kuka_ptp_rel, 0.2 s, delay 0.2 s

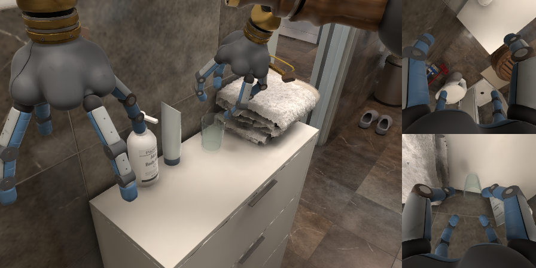R joints 43 83 -88 94 68 -77 -5, 834 -209 163, 35 5 -93, 51 83 24, 91, tips 0 -57 179, 53 0 179, 0 53 179, -53 0 179. L joints -42 91 83 82 -90 -97 49, 786 210 249, 0 0 -100, 0 -100 0, 195, tips 0 110 179, 110 0 179, 0 -110 179, -110 0 179. Torso joints 265. Camera 401 393 565, 52 -63 -57, -75 -66 3

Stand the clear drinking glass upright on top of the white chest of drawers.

R: PTP_REL {A1 -0.74, A2 -0.77, A3 -0.18, A4 -1.18, A5 -0.63, A6 0.60, A7 0.28}
R: GRIP(83.4)
R: SET_thumb({thumb_x 0.0, thumb_y -6.7, thumb_z 2.8})
R: SET_index({index_x 19.0, index_y 0.0, index_z 5.9})
R: SET_middle({middle_x 0.0, middle_y 19.0, middle_z 5.9})
R: SET_ring({ring_x -19.0, ring_y 0.0, ring_z 5.9})
